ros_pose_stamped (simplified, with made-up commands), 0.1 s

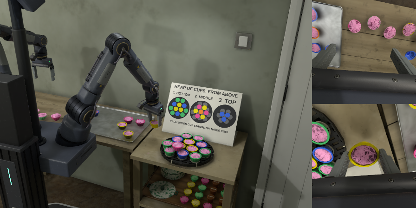R 377 -462 869, 15 -7 -99, 43 90 0, 59. L 410 251 1031, 0 0 -100, 0 100 0, 110. Base. Camera -1058 -902 1644, 87 27 -41, 30 -95 2
right_pose: {position: {x: 0.3774, y: -0.4623, z: 0.8692}, orientation: {x: 0.218, y: 0.972, z: -0.019, w: 0.083}}
right_gripper: {position: 0.0590}
left_pose: {position: {x: 0.4104, y: 0.2512, z: 1.0311}, orientation: {x: 0.000, y: -1.000, z: 0.000, w: 0.001}}
left_gripper: {position: 0.1100}
base: {forward: 0.0000, left: 0.0000, turn_left: 0.000}

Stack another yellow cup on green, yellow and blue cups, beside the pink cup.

right_pose: {position: {x: 0.3569, y: -0.5145, z: 0.8741}, orientation: {x: 0.190, y: 0.978, z: -0.017, w: 0.085}}
right_gripper: {position: 0.0558}
left_pose: {position: {x: 0.4103, y: 0.2514, z: 1.0311}, orientation: {x: 0.000, y: -1.000, z: 0.000, w: 0.000}}
